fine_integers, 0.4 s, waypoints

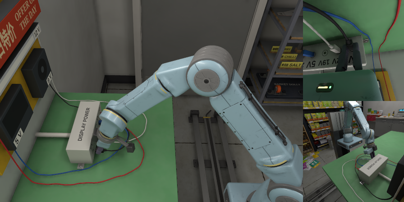R 633 -181 53, 39 0 -92, 0 100 0, 12. Camera 450 359 821, 0 -72 -70, -100 -2 1
63327,-18124,5293,63,27456,-7,1246

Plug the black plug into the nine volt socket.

64900,-18107,5215,74,27461,-7,0
